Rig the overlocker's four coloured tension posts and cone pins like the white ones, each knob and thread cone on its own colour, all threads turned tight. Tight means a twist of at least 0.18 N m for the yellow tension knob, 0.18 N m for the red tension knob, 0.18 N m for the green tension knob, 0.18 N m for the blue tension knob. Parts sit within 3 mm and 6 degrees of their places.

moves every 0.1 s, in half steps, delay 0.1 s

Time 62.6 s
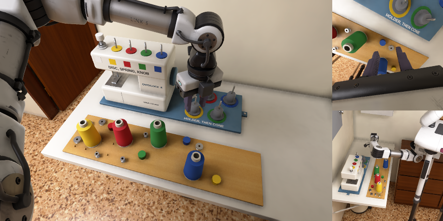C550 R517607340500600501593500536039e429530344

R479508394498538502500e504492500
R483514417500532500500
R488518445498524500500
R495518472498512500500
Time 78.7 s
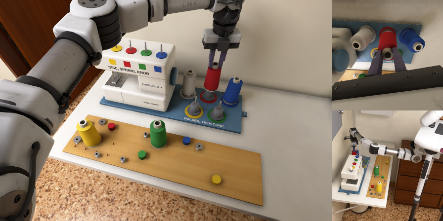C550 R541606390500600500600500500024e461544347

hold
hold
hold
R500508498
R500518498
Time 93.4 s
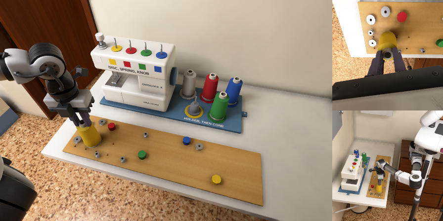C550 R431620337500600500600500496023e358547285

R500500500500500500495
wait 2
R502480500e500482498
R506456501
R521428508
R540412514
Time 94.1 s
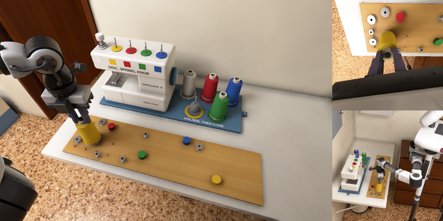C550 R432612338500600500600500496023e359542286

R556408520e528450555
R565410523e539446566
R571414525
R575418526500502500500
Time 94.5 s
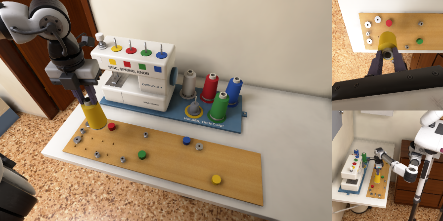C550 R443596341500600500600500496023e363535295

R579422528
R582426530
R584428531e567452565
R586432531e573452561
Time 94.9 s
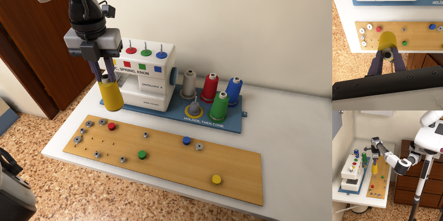C550 R459580347500600500600500496023e375526309

R590436531e577462560
R592440533e580494570
R594444534e586498569
R596450536e591488559
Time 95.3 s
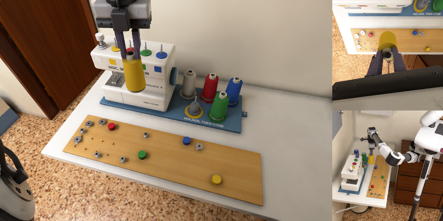C550 R477567353500600499600500496023e390519322

R600458536e596476548
R602468535502500498500e599480542
R604484537e599490540
R605502539e600500536
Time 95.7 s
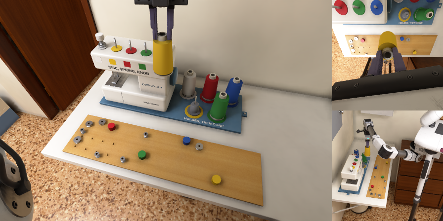C550 R500560362500600499600500496023e415516335

R598528536e594512534
R588554533e582524530
R571578527
R553596523
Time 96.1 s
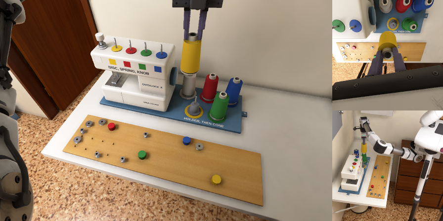C550 R516566368500600500600500496023e429518340

R536608516
R521612512e516554518
R511612505e505548514
R504608504e503546512
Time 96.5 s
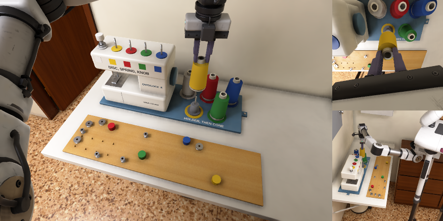C550 R523588370500600500600500496023e436528345

R502590500e501544510
R500566500e499532506
R500540500
R500522500
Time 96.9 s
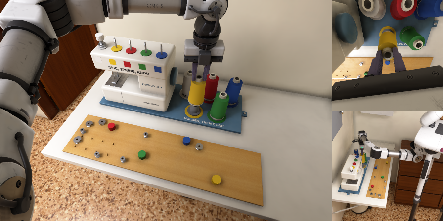C550 R524605370500600500600500495023e437537347

hold
hold
hold
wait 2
R498510500
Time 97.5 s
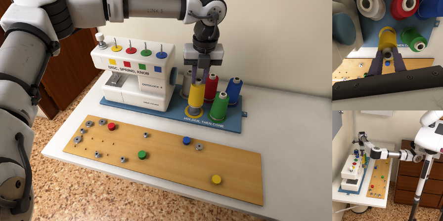C550 R524607370500600500600500495023e437538347

R498518500
R498522500
R500516500
R500514500
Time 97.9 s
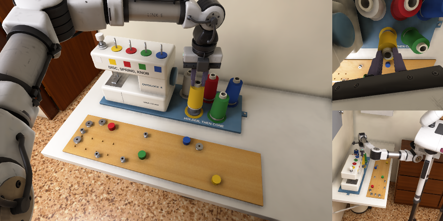C550 R523610370500600500600500495023e436540347

R500510500
R500506500
R500502500
hold
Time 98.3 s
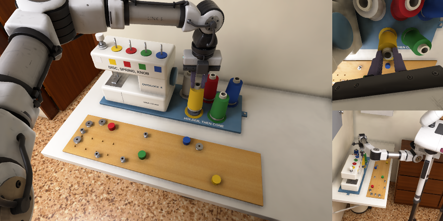C550 R523612370500600500600500495023e437541348

hold
R500514500
R500528502
R500532502e504510502
R500522500500500500510
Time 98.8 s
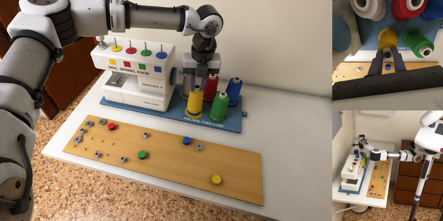C550 R523616371500600500600500495023e437543348

R500510498
hold
hold
hold
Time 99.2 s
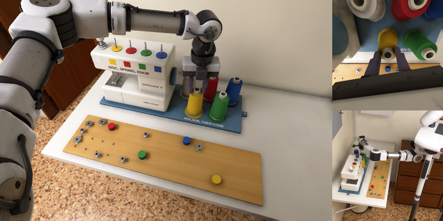C550 R523618370500600500600500495033e437544348

hold
R500482500
R502466496
R501462476500498500500
R503472451500494500500
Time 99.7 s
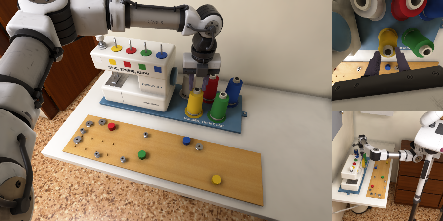C550 R523614370500600500600500495033e437542348

R502490425500488500500e492484497
R502508407500484500500e492484497
R501526399500484500500
R502538401500484500503
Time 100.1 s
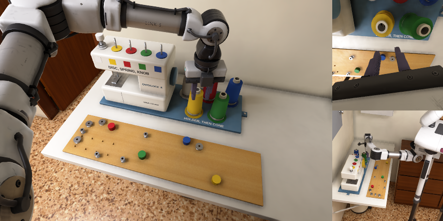C550 R524612354500600500600500504033e435539347

R504550409498482500500
R505560415498482500500
R503572429500482500500e523526506
R502576445500484500500
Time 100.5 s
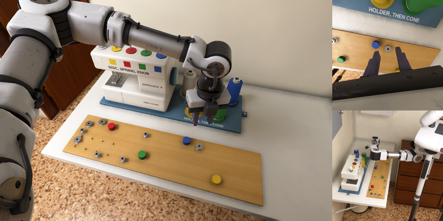C550 R525623336500600500599500516036e437542348

R501568468500486500500
R500554484498490500500
R500534496
R500518500500498500500
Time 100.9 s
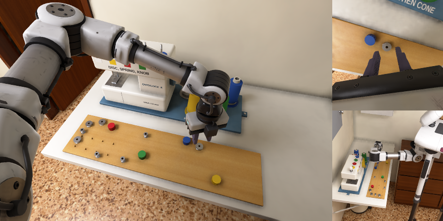C550 R525636330500600500597500525036e441550349

R500508500
R500502502
hold
hold
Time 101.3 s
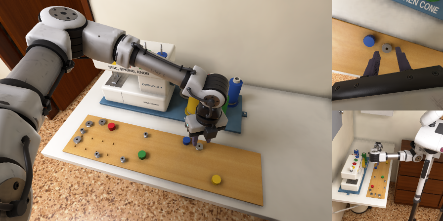C550 R525637330500600500597500525036e441550349

hold
R498514498
R498528496
R498536496e504514502
R500534498500500500497
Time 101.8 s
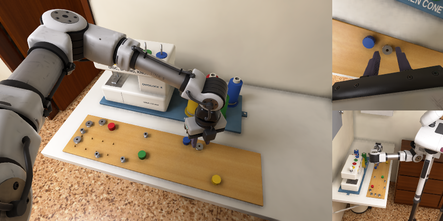C550 R525641329500600500597500525036e441552349

R500524500
R500512500
R500504500
R500500500500500500497
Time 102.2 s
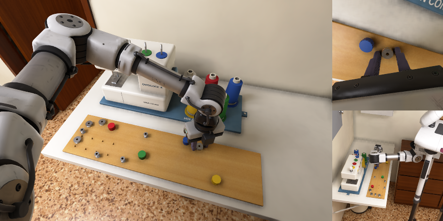C550 R525645329500600500597500525033e442554349

R500500500
R500500500500500500497
hold
R500500500500500500497
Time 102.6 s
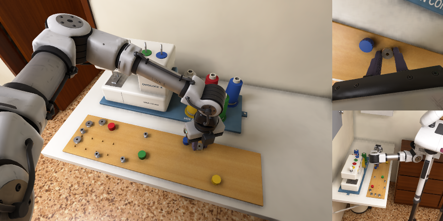C550 R525645329500600500597500525028e442554349

hold
R500500500500500500497
hold
R500500500500500500497
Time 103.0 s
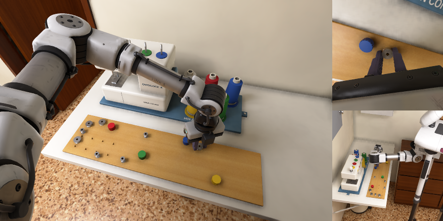C550 R525645329500600500597500525023e442554349

R500496500
R500478500
R496454504
R490428517500498500500e474454499
R481410530e463446496
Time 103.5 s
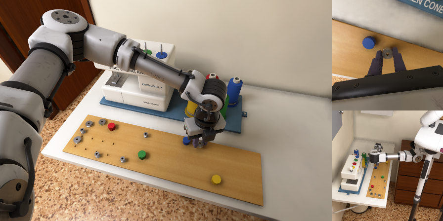C550 R524639330500600500597500525023e441552349

R474402543500494500500e453438491
R469404552500492500500
R466406558500492500500
R464408560500492500500
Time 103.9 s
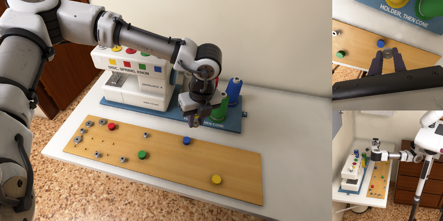C550 R518617341500600500596499530023e429539346

R462412562500492500500e458458484
R463414564500492500500e460456482
R461416568500492500500e464460482
R459420569500492502500e470468483
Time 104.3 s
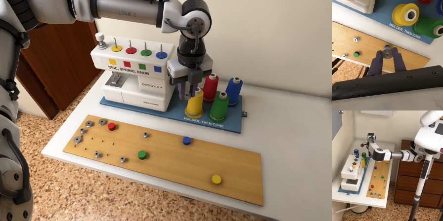C550 R511602352501600500594499534023e423532344

R459420571500492502500e476470484
R459420571500492500500e478470484
R457422573500492500500e482474486
R456426575500492500500e489476487
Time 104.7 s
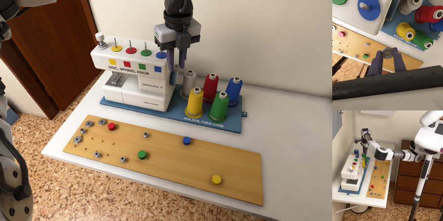C550 R503585366500600500592500540023e417526340

R457434573500492500500e495480490
R461446570500492500500e497484492
R469470553500494500500
R479496534500496500500
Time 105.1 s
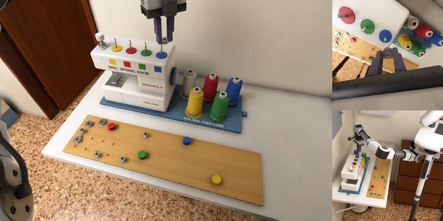C550 R494572382500600500589500545023e415522338

R490512517
R497514506
R500510500
hold
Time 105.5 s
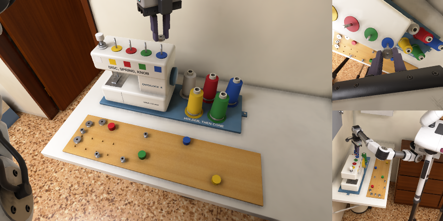C550 R492575384500600500589500546023e415523338

hold
hold
R502512500
R502522502
R500526502
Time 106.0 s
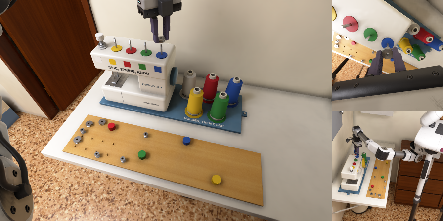C550 R493576384500600500589500546023e414523338

R500522500
R500524500
R500528500
R500532502500498500500e498508502
